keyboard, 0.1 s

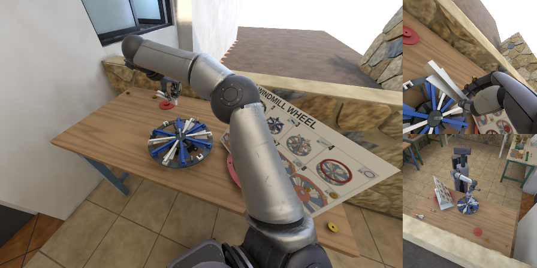R -118 280 474, -3 100 -3, 68 5 73, 5, tips 13 29 104, 21 47 105, 6 47 105, -8 36 47. Base. Head -26 46. Camera 537, 0 72 70, 100 0 0

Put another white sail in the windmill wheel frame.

> a3 f23 w2 e1 x5
